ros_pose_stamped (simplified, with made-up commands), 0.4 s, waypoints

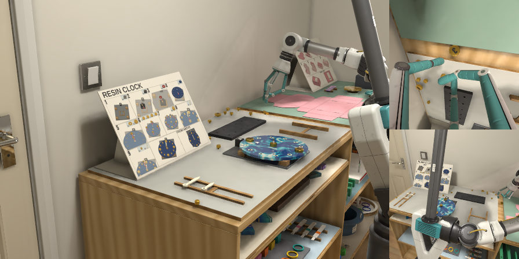R 712 -367 904, 22 25 -94, -91 39 -11, 48, tips 0 -31 200, -25 -14 168, -27 16 200. Base. Camera -316 1467 1418, 60 -74 -30, -78 -63 0
pose: {position: {x: 0.7118, y: -0.3675, z: 0.9040}, orientation: {x: -0.550, y: 0.817, z: 0.044, w: 0.167}}
gripper: {position: 0.0479}
thumb: {thumb_x: 0.0000, thumb_y: -0.0311, thumb_z: 0.2001}
index: {index_x: -0.0252, index_y: -0.0143, index_z: 0.1684}
middle: {middle_x: -0.0269, middle_y: 0.0156, middle_z: 0.1999}
base: {forward: 0.0000, left: 0.0000, turn_left: 0.000}

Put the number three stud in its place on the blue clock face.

pose: {position: {x: 0.7135, y: -0.3970, z: 0.8937}, orientation: {x: -0.733, y: 0.637, z: 0.011, w: 0.237}}
gripper: {position: 0.0477}
index: {index_x: -0.0248, index_y: -0.0149, index_z: 0.1688}
middle: {middle_x: -0.0270, middle_y: 0.0156, middle_z: 0.1998}
base: {forward: -0.0002, left: 0.0001, turn_left: 0.000}
